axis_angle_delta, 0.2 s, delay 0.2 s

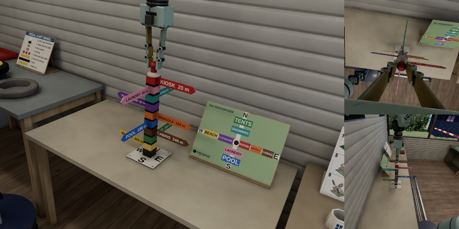R 546 -683 494, 0 0 -100, 1 -100 0, 34. Camera -446 -1371 839, 78 45 -44, 53 -84 8

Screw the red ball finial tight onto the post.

position: 0.0 0.0 0.0; rotation: 0.00 0.00 -1.00 14.9; gripper: 2.1
